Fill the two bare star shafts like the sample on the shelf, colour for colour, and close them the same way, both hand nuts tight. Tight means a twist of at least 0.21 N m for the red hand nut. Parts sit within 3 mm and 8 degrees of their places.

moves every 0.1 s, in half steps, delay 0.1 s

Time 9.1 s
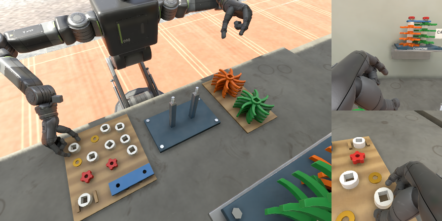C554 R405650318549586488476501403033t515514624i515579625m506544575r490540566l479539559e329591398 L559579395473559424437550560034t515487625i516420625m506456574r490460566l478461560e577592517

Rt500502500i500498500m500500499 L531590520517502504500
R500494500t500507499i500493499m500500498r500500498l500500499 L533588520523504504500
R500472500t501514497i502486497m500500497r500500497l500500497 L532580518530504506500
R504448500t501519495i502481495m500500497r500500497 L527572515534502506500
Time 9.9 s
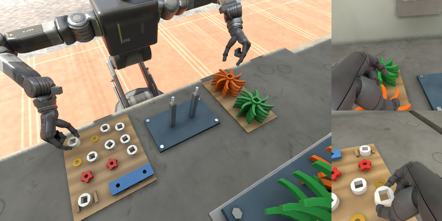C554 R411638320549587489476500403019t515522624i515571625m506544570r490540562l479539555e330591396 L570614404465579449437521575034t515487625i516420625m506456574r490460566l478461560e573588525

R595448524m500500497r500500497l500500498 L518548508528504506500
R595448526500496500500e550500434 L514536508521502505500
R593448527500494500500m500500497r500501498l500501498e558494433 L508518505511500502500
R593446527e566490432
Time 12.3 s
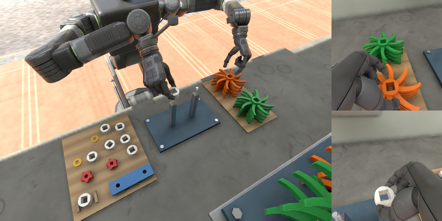C554 R504599345550587495489500401020t515522624i514571625m506545562r490543556l478541551e407578356 L574626406460586469439500579034t515487625i516420625m506456574r490460566l478461560e576594519

hold
hold
R498498501
hold
R498510501 L500508494
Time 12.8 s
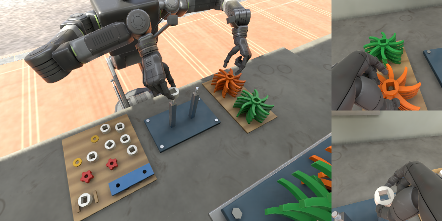C554 R503599345550587495489500401020t515522624i514571625m506545562r490543556l478541551e407578356 L574626406460586469439500579034t515487625i516420625m506456574r490460566l478461560e576594519

R499532503 L504524483501502497500
R501546502500498500500 L506536481
R500544500 L503536490e503506490
R496538501 L499526498t500494500i500505500
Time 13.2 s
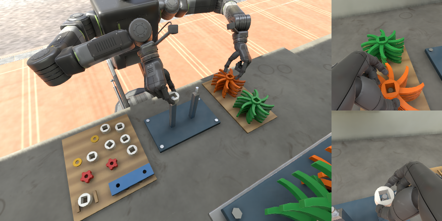C554 R504607345550587495490500401020t515522624i514571625m506545562r490543556l478541551e407582356 L576632403460587470440500580034t515487625i516420625m506456574r490460566l478461560e577597516

R494536502 L498510501t500488500i500511500
R496550501 Lt500488500i500512500
R498576501t500520495 Lt500496499i500504499m500500499r500500499
R498592501 Lt500491497i501509497m500500497r500500497l501500498
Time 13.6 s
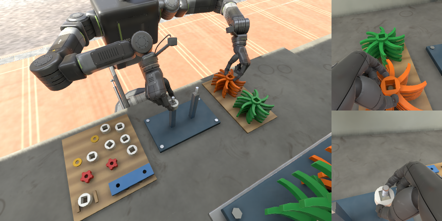C554 R504617345550587495490500401020t515522624i514571625m506545562r490543556l478541551e406586355 L576635403461587470440500580022t516479625i515428626m506457574r490460566l478461560e577597516

R498598501 Lt501483495i502516496m500500497
R498594501 L498488501t501482496m500500497r500500497l501500497
R498592501 L496470501t501480495i502517496m500500497r500500497
R496576501 L492448497i502518495m500500497r500500497l501500497
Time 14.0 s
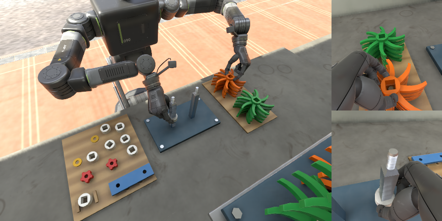C554 R504638345550587495490501400020t513523624i514571625m506545562r490543556l478541551e405597355 L576634403460587470439500580020t516478624i516429625m506456571r490460563l479461557e577597516

R496554501 L483434489t501487497i501513497m500500497r500500497
R496530501t501510498i502489498 L472430476t501485497i501515497m500500497r500500497l500500498
R498512501t500499500i500499500 L458434462t501483496i501517496m500500497r500499497l500500498
Ri500501500 L449438455t501480495i502519495m500500497l500499498
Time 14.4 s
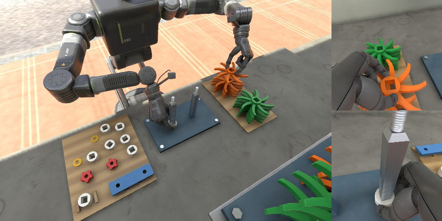C554 R504648345550586495490500401020t513522624i515572625m506545562r490543556l478541551e405604356 L572621400461587470439500580020t516478624i515429625m506456567r490460559l479461554e578598512

Rt500499500i500501500 L447440451m500500497
R490488502t500499500i500502500 L447442451m500499498r499499499l500499499
R475468503t500498500i500502500 L448444453r499499499l500499499
R450456504t501493500i500507500m500499504r500499504l500500502 L446446452e502492414
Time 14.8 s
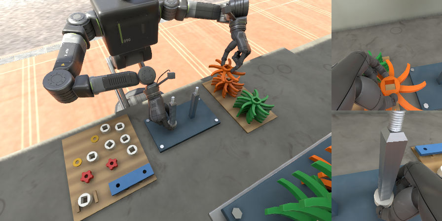C554 R503647345550587495490501401024t513520624i514574626m506545562r490543556l478541551e404604356 L561609389461587470440500580020t515478624i515429625m506456563r490459557l479460552e581603495

R425456505m500499506l500499503 L440448450
R414464492m500500507r500498507l501498506 L439456446500498500500r500499499l500499499
R414474471m500500506 L438468442
R421484449500502500500t501500500m500500505r500500503l500500503 L435478441
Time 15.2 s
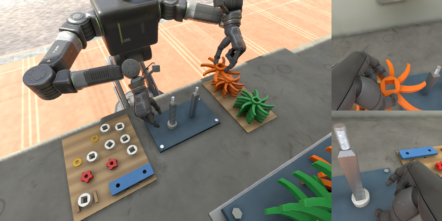C554 R487639344550586495490500401033t514514624i514580626m506544569r490541562l479540556e391599356 L549599378461587470439500579020t515477624i515429625m506455563r490458556l478458551e580601476

R430490434m500500504r500500502l500500502 L434486439
R438500427500506500500r500500502l500500502 L435494441
R440508426500510500500 L436500443
R444514431498514501500r500499501 L440502448
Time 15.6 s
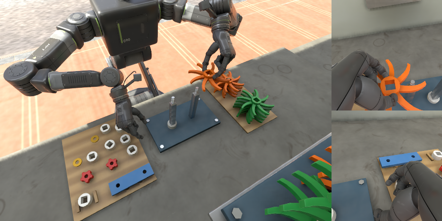C554 R473639330550587494487500401033t515514624i514580626m506544574r490541565l478539559e374597360 L536597365461587470439500579020t515477624i515429625m506455563r490458556l478458551e575599458

R450516440498516501500 L452502458e475492452
R465514458500512500500 L469502473
R485506484500506500500 L488498490
hold
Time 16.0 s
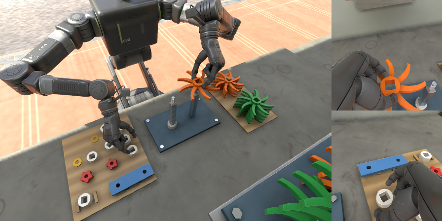C554 R464642318549586489478501402033t515514624i514580626m506544574r490540566l479539559e368598362 L527598357461587470439500579020t515477624i515429625m506455563r490458556l478458551e570598447

R501496504
L501498504
hold
hold
R501496504
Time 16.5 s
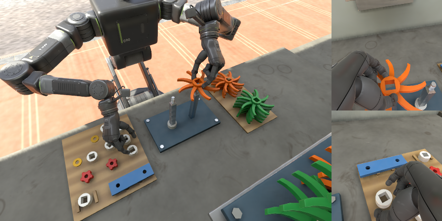C554 R464642318549587489477500403033t515514624i514580626m506544574r490540566l479539559e368598362 L527598357461587470439500579020t515477624i515429625m506455563r490458556l478458551e570598446

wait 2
R501498502
hold
R500502500 L501500502
R499516492 L500518504496496501500
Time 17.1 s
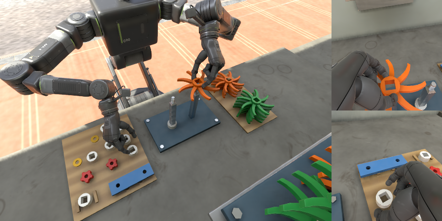C554 R464642318549587489477500403033t515514624i514580626m506544574r490540566l479539559e368598362 L527598357461587470439500579020t515477624i515429625m506455563r490458556l478458551e570598446

R496532484 L500538506494494502500
R496538489500498500500i501500500e502510499 L500544506
R499532496t500503500i501497500e502508499 L500542504498498501500
R499518498t500508500i500491500e502506499 L500540504
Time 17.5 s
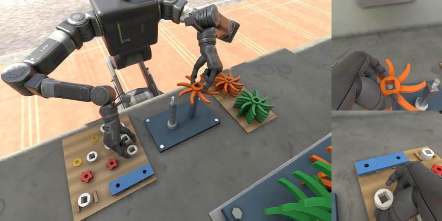C554 R464648316549587489478500402033t515514624i515580626m506544574r490540566l479539559e368600362 L527605357461586467437501577020t515477624i515429625m506455563r490458556l478458551e571603449

Rt500512500i500488500 L501540502
Rt500503500i500497499 L501558502
Rt501509499i501491498m500500498r500501498l500500499 L501582502
Rt501516496i502484496m500500497r500500497l501500497 L499596503e500546528
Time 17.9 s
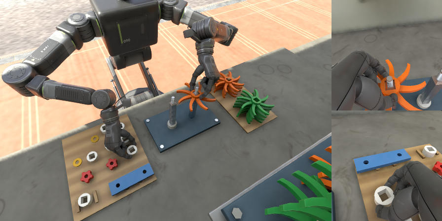C554 R464651315549587489478500402022t515521624i515573626m506544574r490540566l479539559e368601362 L527615357461586466436501577020t515477624i515429625m506455563r490458556l478458551e571609452

R501494502t501519495i502481495m500500497r500500497 L499598503e498544529
R499480503t502520495i503481495m500500497r500500497l501501498 L501594504e495544526
R501464504m500500497r500500497l500500498 L501590504e493542522
R507444506m500500497r500500497l500500498 L501568502
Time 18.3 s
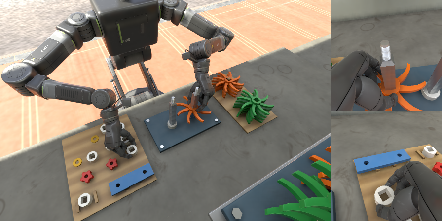C554 R464649315549587489478500402020t515523624i515572625m507544570r490540562l479540556e368600362 L527636357461586466436501577020t515477624i515429625m506455563r490458556l478458551e571619457

R512434510498502501500m500500497r500500497l500500498 L501546502t501486497i502514497r500499500
R522432517500504500500 L499520503t500495499i500505499
R533430526500506500500i501480495m500500497r500501498l500501498 Lt500501500i500499500r500501500
R538432528500506500500 Lt500501500i500499500r500501500
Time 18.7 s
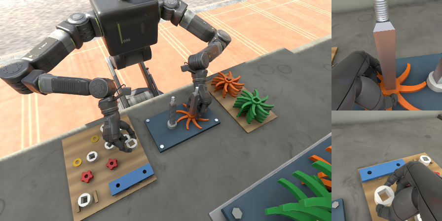C554 R466637317549586488477500403020t515523624i516572625m507544567r490540559l479540554e370596361 L527648357461586466436501577021t515478624i515428625m506455563r490457556l478458551e569624460

R543432529500506500500m500500497r499501498l500501498 L503494503t500502500i500499500
R541434529500506500500 L516476513t500502500i500498500
R541432529500506500500 L530456527t500506500i500494500m500500502r500500501l500501501
R542430531500504500500i503481495m500501499r500502499l500501499 L551450545500496500500t499507500i500494500m500501506r500502503
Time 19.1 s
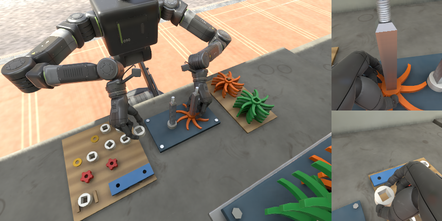C554 R475623323548586486472500404020t515522624i515571625m507544563r490541557l478541551e380590358 L528646358461586466436501577025t515480624i515426625m506455563r490458556l478458551e570623461

R542432531500504500500 L569456553500492500500t500505500m500502507r500501506l501502505
R544434532500506500500 L576460544500482500500m500501507r500501504l501501503e526468552
R547438534500506500500 L570460527500470500500m500500505r500500503l501501505e517472528
R549446535500504500500 L558464512503464501500r500500502l500501504
